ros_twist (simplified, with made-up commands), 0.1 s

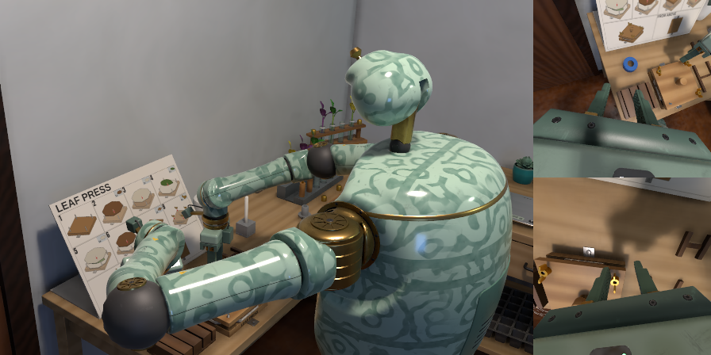R 539 -72 883, 0 0 -100, 37 -93 0, 42. L 468 244 1023, 52 -30 -80, -49 -87 0, 42. Base. Camera -317 972 1759, 51 -75 -42, -82 -57 4

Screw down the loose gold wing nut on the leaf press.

right_twist: {linear: {x: 0.013, y: -0.066, z: -0.003}, angular: {x: 0.00, y: 0.00, z: 0.00}}
right_gripper: {position: 0.042}
left_twist: {linear: {x: 0.000, y: 0.000, z: 0.000}, angular: {x: 0.00, y: 0.00, z: 0.00}}
left_gripper: {position: 0.042}
cmd_vel: {linear: {x: 0.000, y: 0.000}, angular: {z: 0.00}}
